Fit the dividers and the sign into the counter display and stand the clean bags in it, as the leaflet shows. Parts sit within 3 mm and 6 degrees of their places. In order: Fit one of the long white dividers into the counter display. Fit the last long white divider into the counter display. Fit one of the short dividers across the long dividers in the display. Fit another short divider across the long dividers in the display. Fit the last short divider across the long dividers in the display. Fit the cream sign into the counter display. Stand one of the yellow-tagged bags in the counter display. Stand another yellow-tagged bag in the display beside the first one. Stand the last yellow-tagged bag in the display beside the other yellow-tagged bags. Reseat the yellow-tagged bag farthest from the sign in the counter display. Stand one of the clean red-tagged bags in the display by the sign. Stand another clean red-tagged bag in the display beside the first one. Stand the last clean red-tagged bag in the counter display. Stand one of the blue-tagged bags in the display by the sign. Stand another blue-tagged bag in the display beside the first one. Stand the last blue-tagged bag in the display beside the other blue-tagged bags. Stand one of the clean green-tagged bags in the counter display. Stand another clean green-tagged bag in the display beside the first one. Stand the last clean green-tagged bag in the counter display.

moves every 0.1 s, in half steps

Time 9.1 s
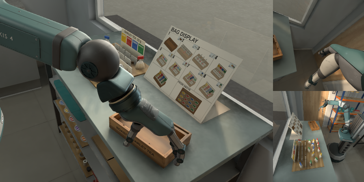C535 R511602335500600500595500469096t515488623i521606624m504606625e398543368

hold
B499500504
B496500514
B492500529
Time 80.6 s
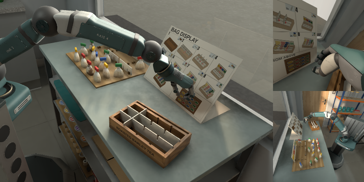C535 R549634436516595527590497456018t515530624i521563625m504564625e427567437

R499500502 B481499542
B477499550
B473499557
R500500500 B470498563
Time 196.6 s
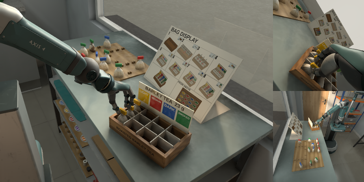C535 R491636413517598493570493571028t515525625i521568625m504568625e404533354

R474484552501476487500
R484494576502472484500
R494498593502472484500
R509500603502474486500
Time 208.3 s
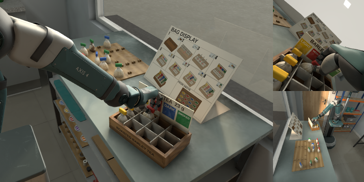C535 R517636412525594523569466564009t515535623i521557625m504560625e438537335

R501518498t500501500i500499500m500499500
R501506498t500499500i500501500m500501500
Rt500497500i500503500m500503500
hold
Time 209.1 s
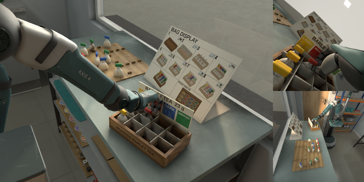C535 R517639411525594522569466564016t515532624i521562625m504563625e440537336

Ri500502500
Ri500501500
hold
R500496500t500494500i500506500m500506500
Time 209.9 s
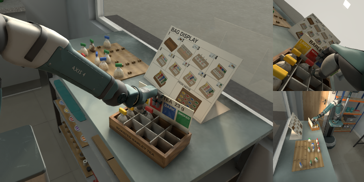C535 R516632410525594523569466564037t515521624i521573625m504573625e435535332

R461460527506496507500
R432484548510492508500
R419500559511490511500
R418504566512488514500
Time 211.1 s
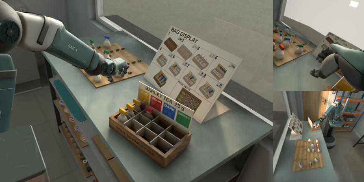C535 R481629457497591541564470571038t515520624i521574625m504574625e435540348

R436504590506490511500
R435504588506490511500
R435504588506492511500
R436504590504492510500
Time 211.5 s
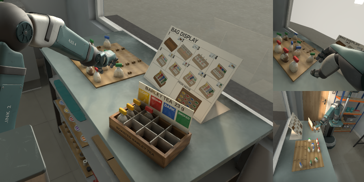C535 R467629476487589544562472574038t515520624i521574625m504574625e435545359

R442506593505492509500
R447504595505494509500
R449504596503494508500
R449504596503494508500
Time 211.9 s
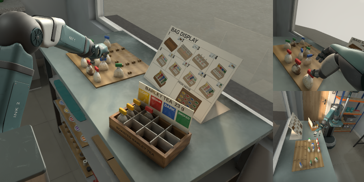C535 R456630496479587545560475576038t515520624i521574625m504574625e434553373

R447504595503494508500
R444502592504494506500
R442504588504494506500
R444504583503496508500
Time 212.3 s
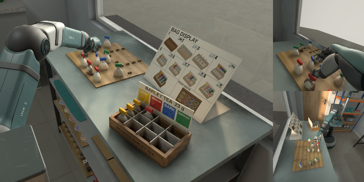C535 R445630514474585545557477578038t515520624i521574625m504574625e431566385

R456502564504496506500
R469502543503498503500
R484500522
hold
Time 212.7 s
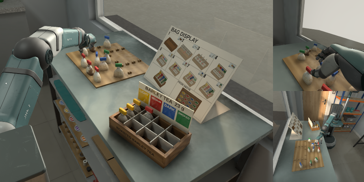C535 R436631526469584545557478580038t515520624i521574625m504574625e429576392

hold
hold
R496512505500500500500
R492524508500498500500
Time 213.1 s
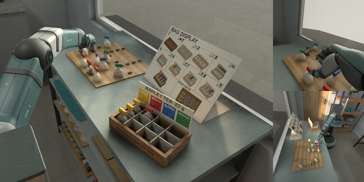C535 R436633527469584545556478580038t515520624i521574625m504574625e429576393

R488538514
R486544518500498500500
R487540516500498500500
R491528511t500507500i500494500m500494500
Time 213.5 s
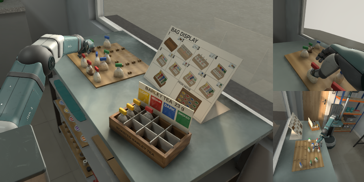C535 R433640530469584544555478580038t515520624i521574625m504574625e429583396

R496512505t500502500i500498500m500499500
R499504502t501506499i500496499m500498499
Rt500505500i500495500m500495500
Rt500504500m500496500
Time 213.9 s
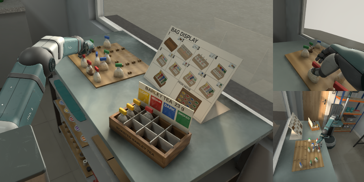C535 R433642530468584545555478581026t515527624i521568625m504569625e428585397

Rm500496500
Rt500504500i500495500m500495500
hold
Rm500496500
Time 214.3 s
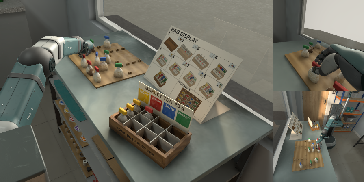C535 R433642530468584545555478581017t515531624i521562625m504563625e428585397

Rt500503499i500497499m500499500
R500500500501500498500t500499500i500499500
R500498500501496492500t500503499i500497499m500499500
R498498499502490486500t500505499i500496499
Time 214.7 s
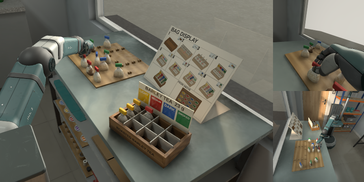C535 R433642530471585544552475582014t515532624i521560625m504562625e428584397

R496500500500482474500
R495500502498476462500m500499499
R493500501495472459500
R493500501494472458500i500497499
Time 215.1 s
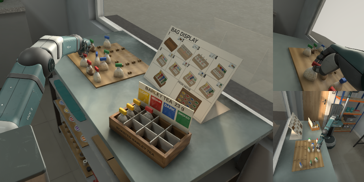C535 R432642530487591539529466590010t515535623i521559625m504561624e428585397

R493500501493472460500m500499500
R493500501494474463500
R494500500496480472500
R496502500497486481500
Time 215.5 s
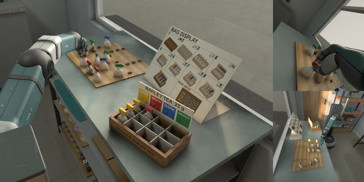C535 R432642530504594534505466594010t515535623i521559624m504561624e427587398

hold
hold
R501500498500500500500
hold
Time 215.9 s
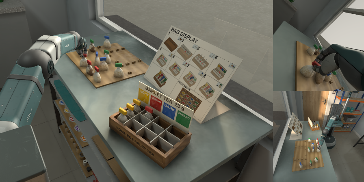C535 R432642530505594534502466594010t515535623i521559624m504561624e426587398

hold
hold
R502482501
R502458501
R503430499
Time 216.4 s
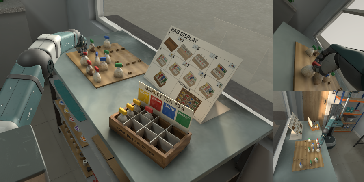C535 R432638530505594534502466594010t515535623i521558624m504561624e426586398

R509416493500502500500t501503499
R537424474500506500500
R566442456500510500500
R580462442499512502500
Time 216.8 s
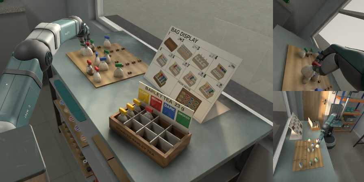C535 R440623525506594534506466594009t515535623i521558624m504561624e429576392

R584474438499514502500
R584480433499514502500
R584480429497514501500
R582480428497514501500
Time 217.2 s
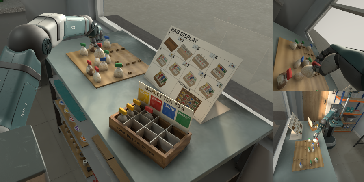C535 R457618511509594533516466593009t515535623i521558624m504561624e434562381

R581478425497516501500
R578478422499516502500
R575478419499516502500
R573480418497516501500
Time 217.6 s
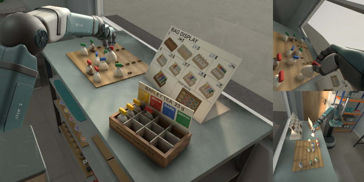C535 R473613494511594532528466590009t515535623i521558624m504560624e437551369

R570478416497516501500
R567478413497516501500
R563478411497516501500
R560478408497516501500
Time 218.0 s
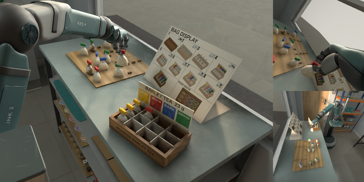C535 R487609476514595530538467587009t515535623i521558624m504560624e438544356

R556476406499516502500
R553476403499518502500
R552476402499518502500
R546476400497518501500
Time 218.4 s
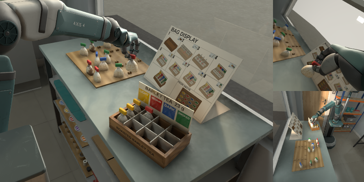C535 R498604456516595528549468581009t515535623i521558624m504560624e435538343

R542476398497518501500
R539474397497518501500
R534474397499518502500
R529476395499518502500
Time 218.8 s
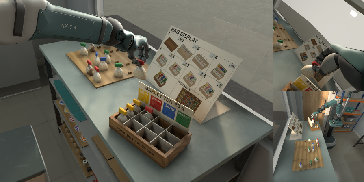C535 R506599434518595526560468574009t515535623i521558624m504560624e429534330

R525478393499518502500
R520490394499518502500
R515510402498518504500
R510552435497512501500
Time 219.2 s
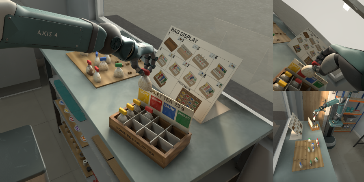C535 R509596415520595524568469566009t515535623i521558624m504560624e420533318

R507588468
R506606490497502501500
R503604497
R501582498
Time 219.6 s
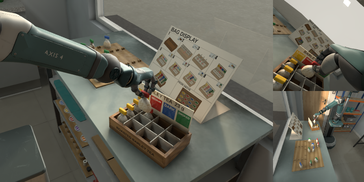C535 R510618408520595522571470563009t515535623i521558624m504560624e425534323

R501554498
R501526498
hold
hold
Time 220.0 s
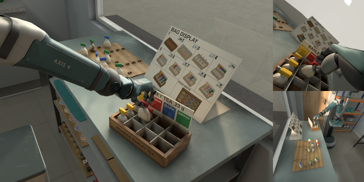C535 R510625408520595522571470563009t515535623i521558624m504560624e428534325

hold
hold
R498512504498500506500
R497526507494502510500
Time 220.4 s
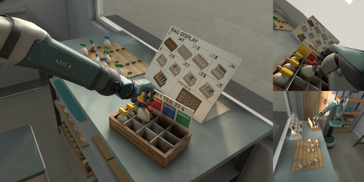C535 R509627408518596521572473564009t515535623i521558624m504560624e429534326

R498544506494500510500
R498554504
R499550502
R500540500t500502500
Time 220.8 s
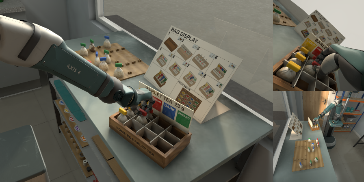C535 R509637409515597518573477564009t515535623i521558624m504560624e434535331

R498522499t500501500i500499500
R498508499t500499500i500501500m500501500
Rt500498500i500502500m500502500
hold
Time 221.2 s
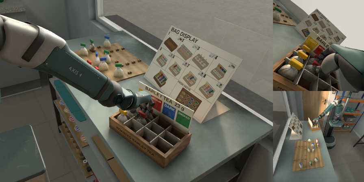C535 R509639409515597518573477564011t515534623i521559624m504561624e435536333

Rm500501500
Rt500499500i500501500
R501496498t500492501i500508501m500506501
R500482496t500487501i500513501m500511501
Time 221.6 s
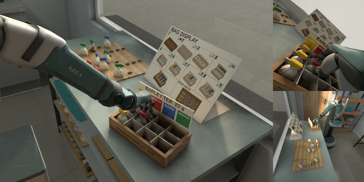C535 R509639409515597518573477564016t515532624i521562625m504563625e435536333

R498464495500502500500
R496448494
R489444500502500501500t500497500
R458460508503496503500m500501500
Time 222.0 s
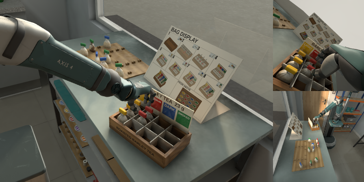C535 R507628408514597520573476564038t515521624i521573625m504573625e429534327

R424482520504490506500t500499500
R414496536508488508500
R416502552507488509500
R432506574506488511500
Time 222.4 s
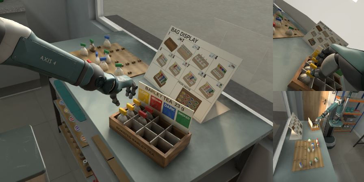C535 R490627417507597525569478569038t515520624i521573625m504574625e424534323

R447506591506488511500
R454506600505488509500
R451506601505488509500
R447504597505488509500
